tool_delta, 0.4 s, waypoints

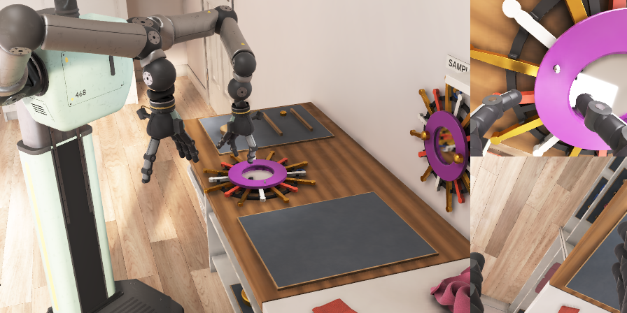R -194 671 1358, 0 100 0, 63 0 77, 126, tips 0 -75 145, 23 74 147, 0 74 147, -23 74 147. L -13 881 1833, 0 100 0, 63 0 -77, 53, tips 0 37 145, 23 -100 131, 0 -34 146, -23 -99 132. Base. Camera 939, -2 43 90, 100 4 0

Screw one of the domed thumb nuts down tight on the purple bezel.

R501500500500500500500 L590396486500499467499t500499500i500498498m500499500r500497497 B500500500
